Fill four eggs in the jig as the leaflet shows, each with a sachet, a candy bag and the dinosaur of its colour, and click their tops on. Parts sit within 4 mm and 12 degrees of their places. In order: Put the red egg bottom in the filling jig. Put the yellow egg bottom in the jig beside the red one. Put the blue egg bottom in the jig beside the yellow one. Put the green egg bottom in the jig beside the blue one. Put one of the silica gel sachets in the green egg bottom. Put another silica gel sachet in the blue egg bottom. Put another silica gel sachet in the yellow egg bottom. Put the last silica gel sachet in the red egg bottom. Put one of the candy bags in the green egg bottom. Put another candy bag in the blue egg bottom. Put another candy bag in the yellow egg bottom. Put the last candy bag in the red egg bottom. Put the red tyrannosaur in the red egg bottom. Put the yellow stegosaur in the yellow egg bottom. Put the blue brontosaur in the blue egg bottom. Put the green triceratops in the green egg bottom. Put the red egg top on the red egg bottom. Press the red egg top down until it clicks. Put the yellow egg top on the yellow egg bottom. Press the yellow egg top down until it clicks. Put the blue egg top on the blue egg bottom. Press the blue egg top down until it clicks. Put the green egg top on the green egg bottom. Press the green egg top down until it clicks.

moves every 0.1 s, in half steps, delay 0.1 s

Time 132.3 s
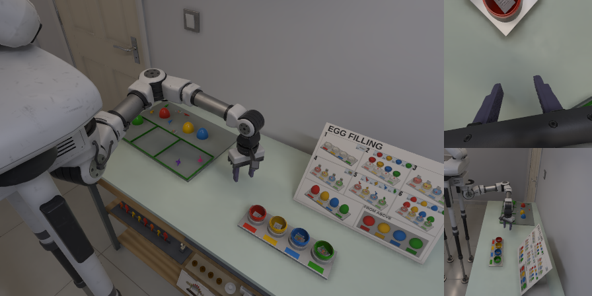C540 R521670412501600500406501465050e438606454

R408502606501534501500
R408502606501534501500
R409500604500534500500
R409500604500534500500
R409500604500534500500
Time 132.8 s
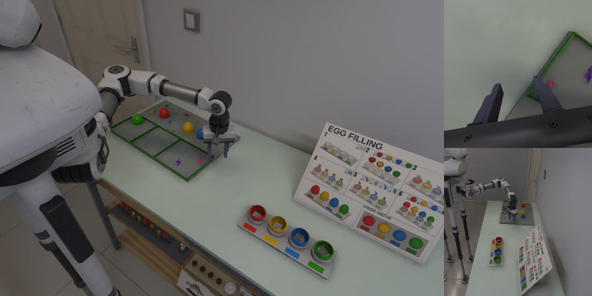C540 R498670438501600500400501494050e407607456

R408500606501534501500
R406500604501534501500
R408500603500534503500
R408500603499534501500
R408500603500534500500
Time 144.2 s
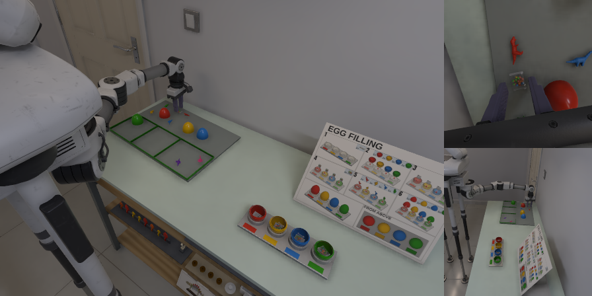C540 R452685535500600500457500410034e409619457

hold
hold
R500498500500500500485
hold
hold
hold
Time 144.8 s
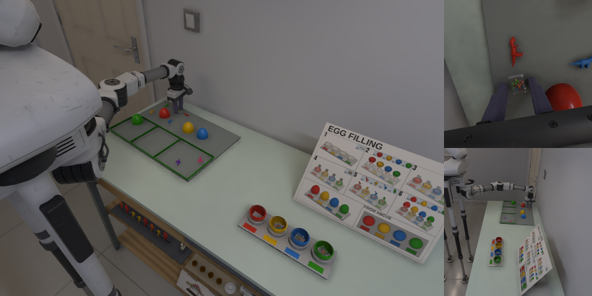C540 R452687535500600500457500410034e408619457

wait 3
R500500500500500500496
hold
hold
R500482500
R501460499
R507428490
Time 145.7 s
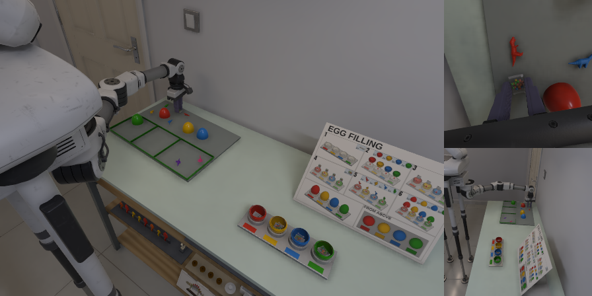C540 R452683535500600500457500410022e408617457

R516414474
R535430440500502500500
R553464404
R566490381499504499500
R568498377499504499500
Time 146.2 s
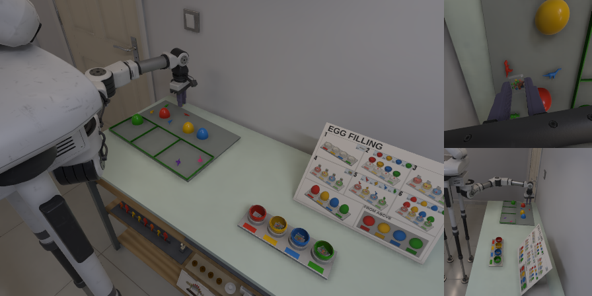C540 R462669518500600501455501411022e397608455

R569502375
R571502377497502500500e491498497
R571500377497504500500e504502501
R572502375e511500503
R572502375500504500500
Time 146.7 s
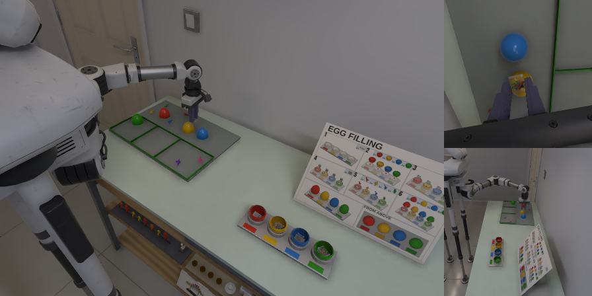C540 R479670486500600500453500412022e395607454

R571500377
R571500377499504499500
R571502377
R569502375497504500500
R569500375499504501500
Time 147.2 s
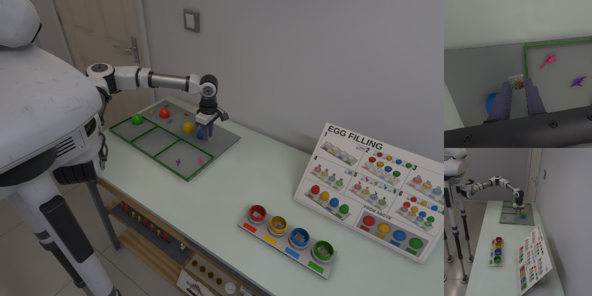C540 R496670455500600500450500413022e406605456

R571500377500504500500
R569500378
R568500377500504500500
R569500375
R569500375499504499500
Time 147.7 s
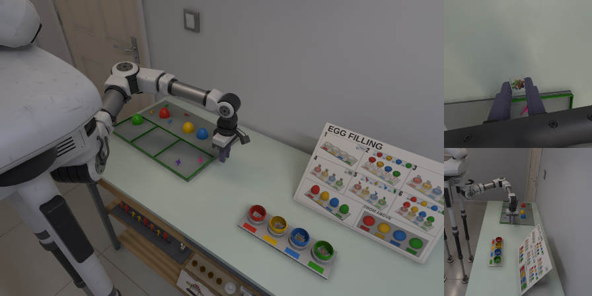C540 R513670424499600501448500415022e429603455

R569500375e607508478
R568500377499504499500
R568500377500504500500
R566500381
R562502388500502500500
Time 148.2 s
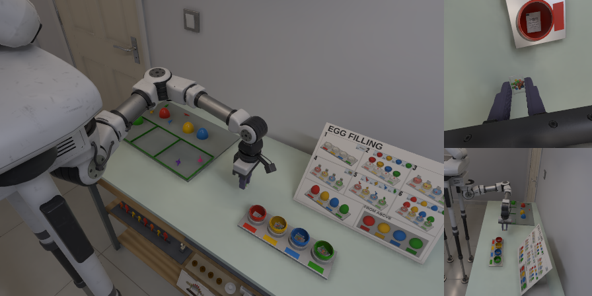C540 R530670393499600500445500416022e458604446

R549512411499502499500
R535524437
R518534467
R507536487500502500510
R501524499500502500509
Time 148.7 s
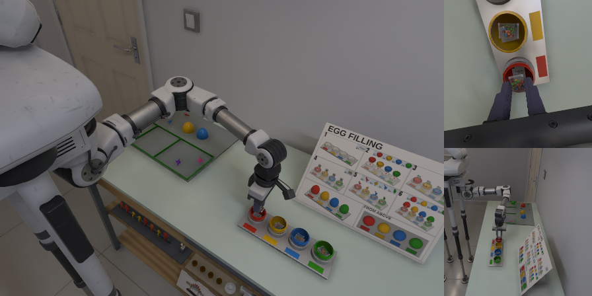C540 R537676379500600500444500417022e471607438

hold
R500500500
hold
hold
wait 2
R499482501
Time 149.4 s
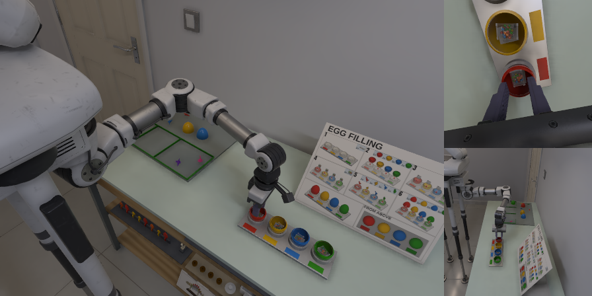C540 R537677378500600500444500417031e471607438

R496464507500500500506
R482460536
R465472572
R447484605
R439494619
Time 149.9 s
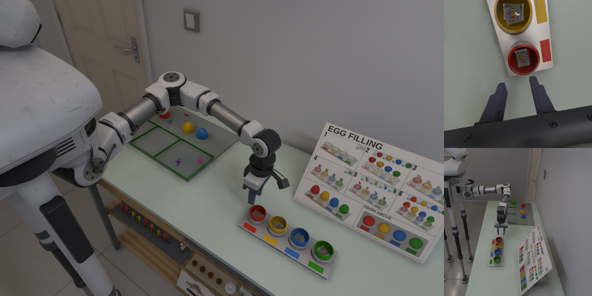C540 R531670391500600500444500417037e460603445

R437500625
R437502625
R435500626
R434500625e393508525
R435500626
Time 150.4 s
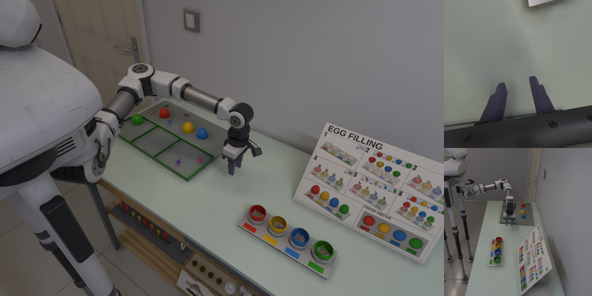C540 R515670422500600500444500417037e432604455

R437500625
R435500626
R434500625500502500500
R435500626
R437500625
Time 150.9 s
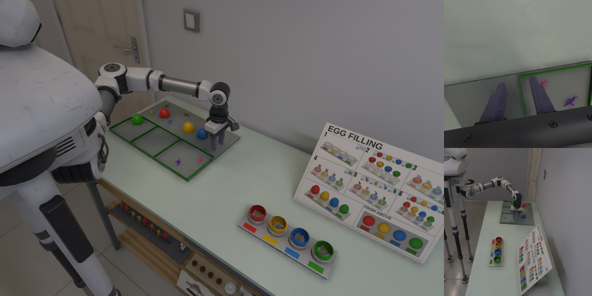C540 R499670454500600499443500418037e409605456

R435500623
R435500623
R435500623
R437500625
R435500623
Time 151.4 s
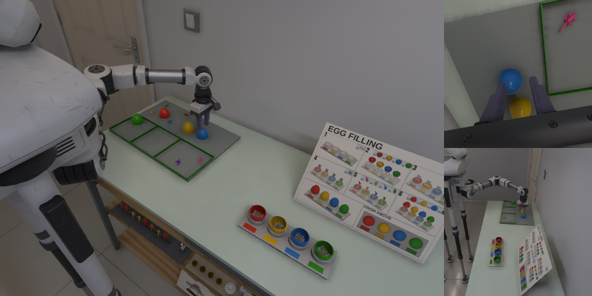C540 R483670485500600499443499418037e399607455

R435500623
R435500623
R438500620503502500500
R443500612
R451500597
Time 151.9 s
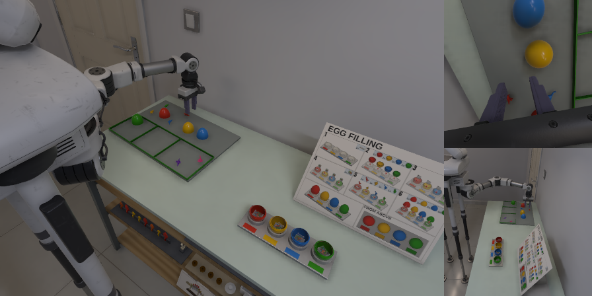C540 R467670516500600500442500418037e401609455

R464500573
R477500547
R491498524
hold
hold
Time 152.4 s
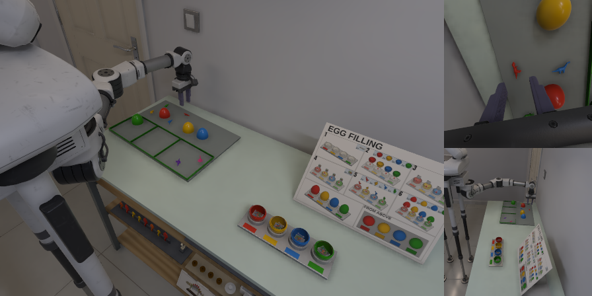C540 R462670527500600500442500418037e406610456

hold
hold
R500514500500500500491
R503528500
R503548500
R501560501
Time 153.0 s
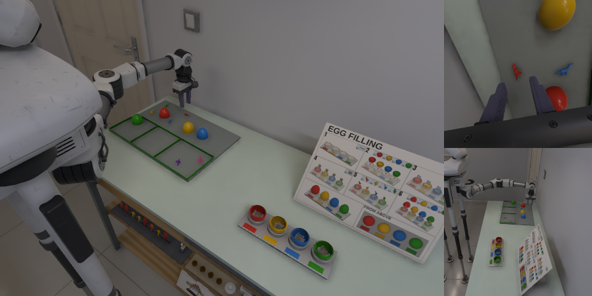C540 R462674527500600500442500418035e407612456

R500560500
R500548500
R500536500
R499528501
R500516500
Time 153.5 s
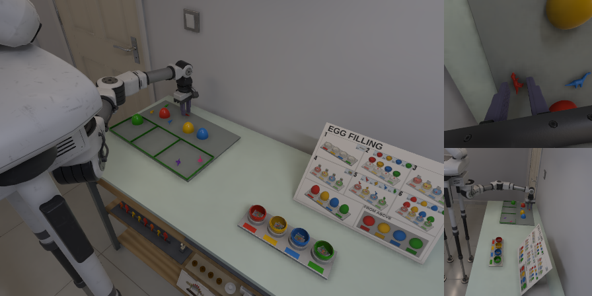C540 R462686527500600500442500418028e407618457

hold
hold
R500500500500500500483
R500500500
hold
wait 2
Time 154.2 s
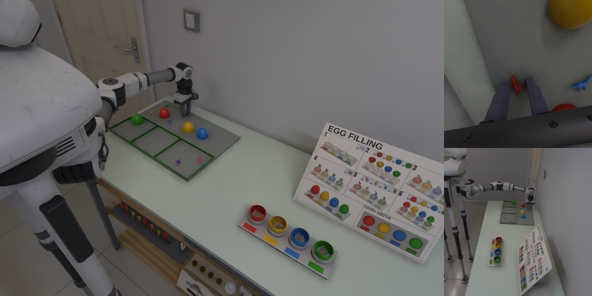C540 R462687527500600500442500418024e407619457

hold
hold
hold
R500480500500500500494
R501458499
R505426489
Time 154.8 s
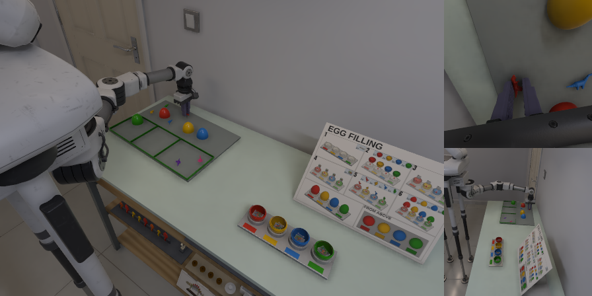C540 R462683527500600500442500418016e407617457

R515414470
R535430434
R553464398
R562490377
R563498373e479498496
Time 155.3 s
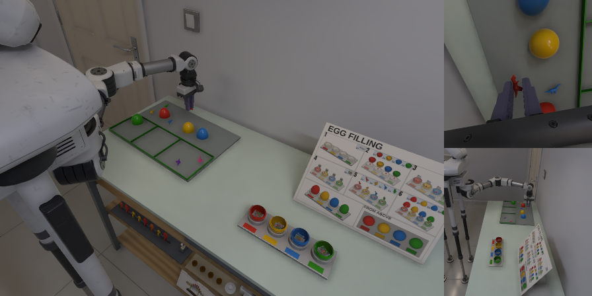C540 R471670509500600501442501418016e399608455

R566500372497498500500e493502499
R566502372e503496500
R568502371e513490501
R566502370e524492504
R568502371e536498506
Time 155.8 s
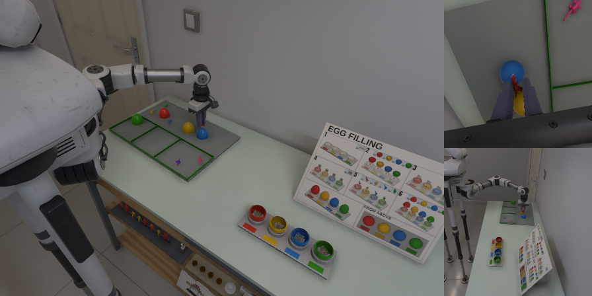C540 R488669476500600500443500418016e400606455

R568502371
R566500372
R565500371
R565500371
R565500371500498500500
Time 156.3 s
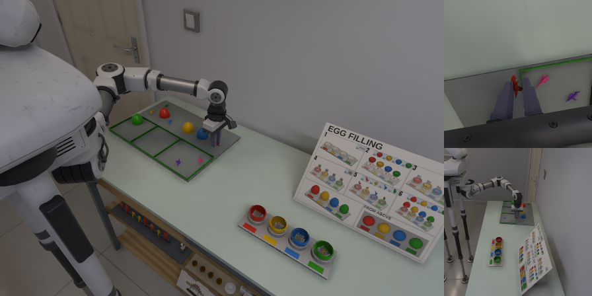C540 R504670444500600500443500418016e415605456

R566500372
R565500371
R565500371
R565500371
R565500371
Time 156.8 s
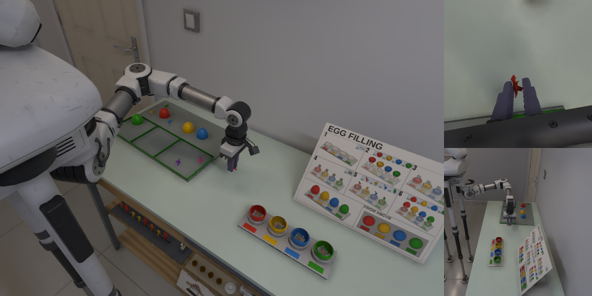C540 R520670411500600500444500417016e441603453

R565500371
R563500375
R558502384
R547512407e580514454
R534524433
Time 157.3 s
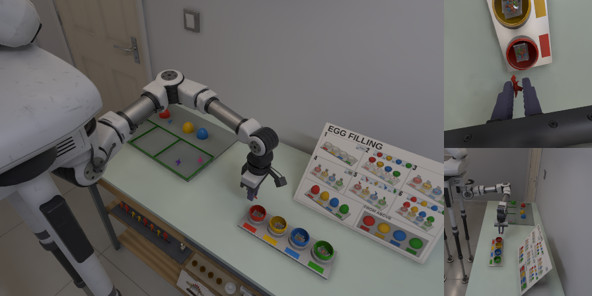C540 R534670382500600500444500417016e467604441

R518534464
R508536486499500499510
R500526497500500500508
hold
hold
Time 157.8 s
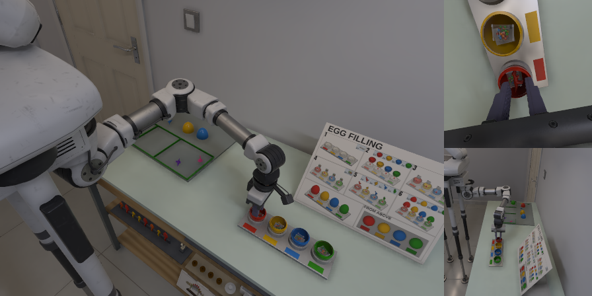C540 R537677377500600500444500417026e472607438

hold
hold
hold
hold
R500480500
R497464506500500500511
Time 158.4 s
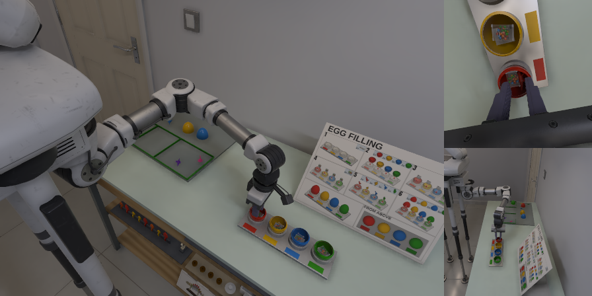C540 R537676377500600500444500417024e471607438

R477460533500506500500
R451472563500512500500
R429484592500516500500
R419494605500518500500
R415500612500520500500
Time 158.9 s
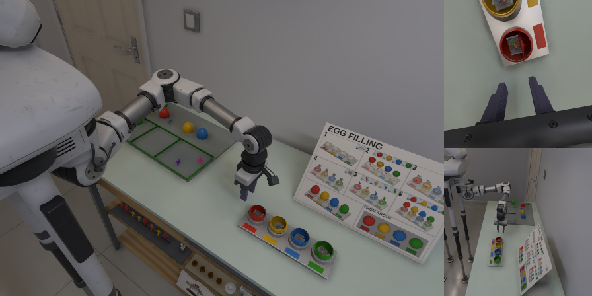C540 R524669393500600500436500423035e453603448

R415502612500520500500
R414502611499520501500
R414500611500520503500e369510524
R414500611501520501500
R414500611501520501500
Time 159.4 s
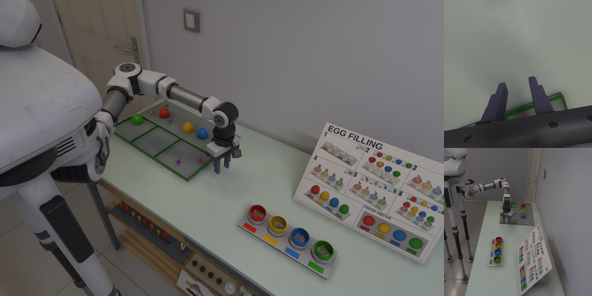C540 R503670421500600500423500436035e420605456

R414500611500520500500
R414500611499522501500
R414500611500522500500
R412500610501520501500
R412500610501520501500
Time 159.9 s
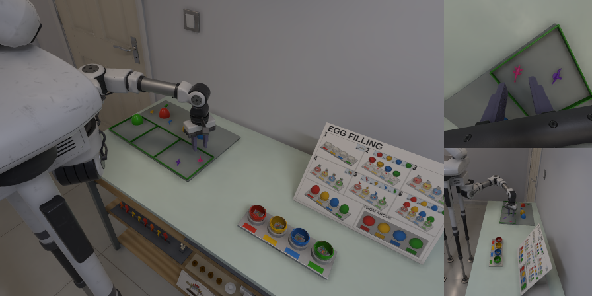C540 R481670449501600500413500451035e391606453

R414500611501520501500
R414500611500522500500
R414500611500522500500
R414500608500520500500
R414500608501520501500
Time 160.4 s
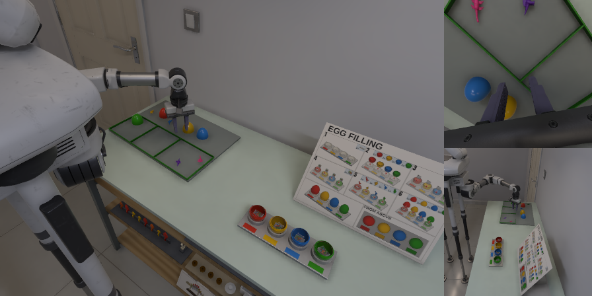C540 R460669477501600499405500467035e375608446

R414500608501520501500
R415500610501522501500
R415500610500522500500
R415500610500520500500
R415500610503520500500
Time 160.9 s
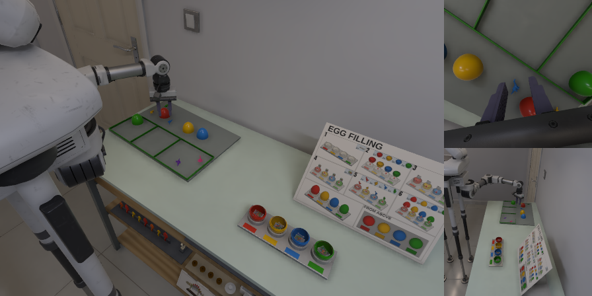C540 R438670505500600499401500485035e372609445

R416500608503520500500
R423500598503520500500
R436500585501518501500
R452498565501512501500
R469498545501508501500
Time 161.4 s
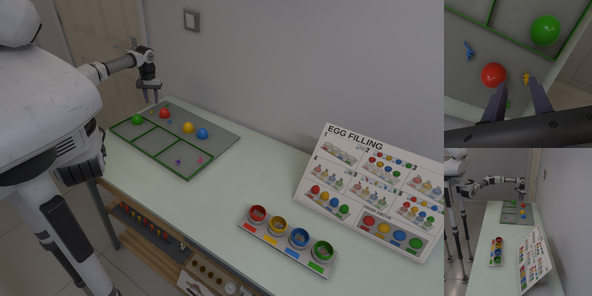C540 R420670528500600499400500500035e378611448

R486500523
hold
hold
hold
hold
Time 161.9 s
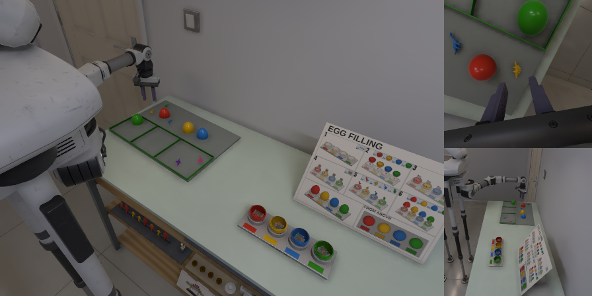C540 R418670531500600500400500502035e380611449

R501512499500500500495
R503528500
R503548500
R503560500
R501558499
R501548499
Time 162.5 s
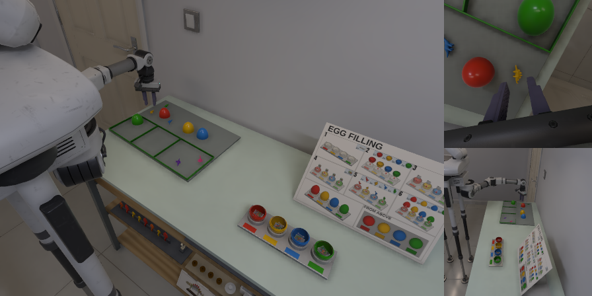C540 R418680531500600500400500502030e380617449

R500536500
R500528500
R499516501
hold
R500500500
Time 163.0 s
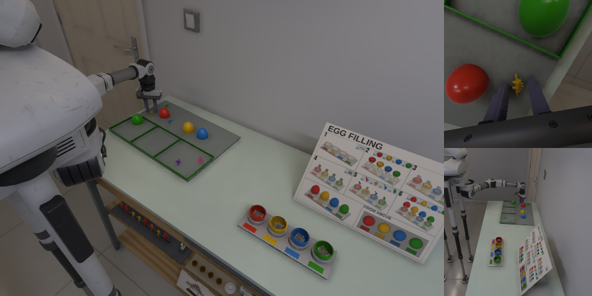C540 R418687531500600500400500502030e381620450

R500498500500500500482
hold
R500500500
hold
hold
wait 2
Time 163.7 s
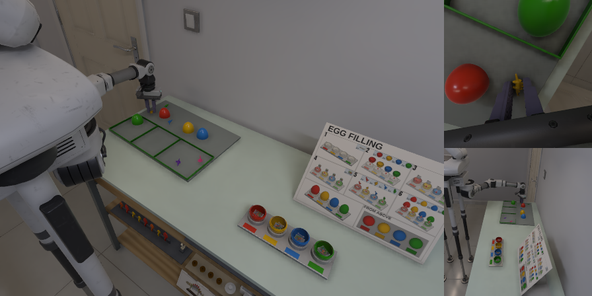C540 R419687531500600500400500502018e381620450

R500500500500500500494
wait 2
R500482500
R501458499
R510426490
R522412474500496500500
R548430444499490499500
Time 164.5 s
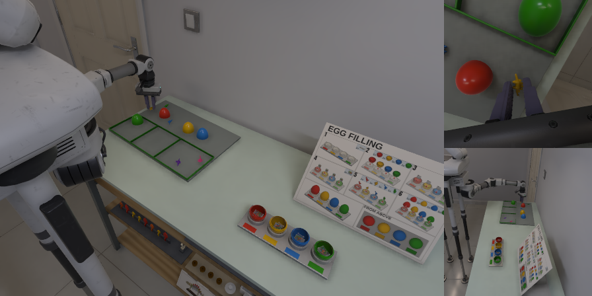C540 R420677530500600500400500501018e379613449

R573464412499484499500e466484484
R589490395499482499500
R594498390500480500500
R592504389497480500500
R592502389497480500500
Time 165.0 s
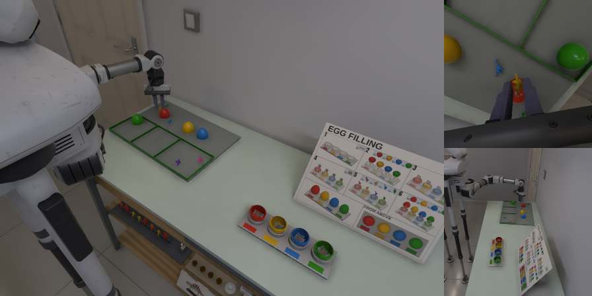C540 R439669506500600501401500487018e372610445

R592502389497480500500
R595502389500480500500
R595502389499480499500
R594502390499480499500
R593500390499482499500
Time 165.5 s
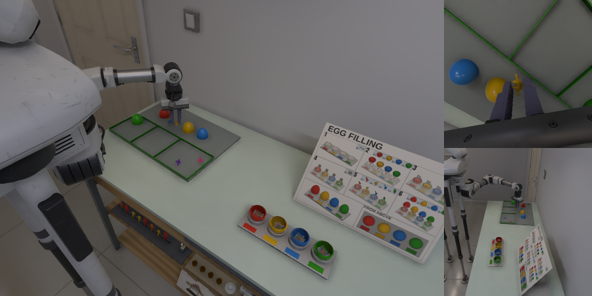C540 R462669478500600500405500470018e378608448

R595500389500482500500
R595500389500480500500
R592502389500480500500
R592502389499480499500
R592500389499480499500
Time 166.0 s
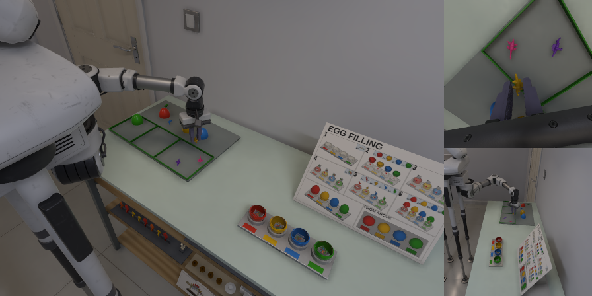C540 R484670450500600501411500455018e397606454

R594498390499480499500
R594500390500480500500
R592500389500480500500e624504500
R592500389500480500500
R592500389499480499500
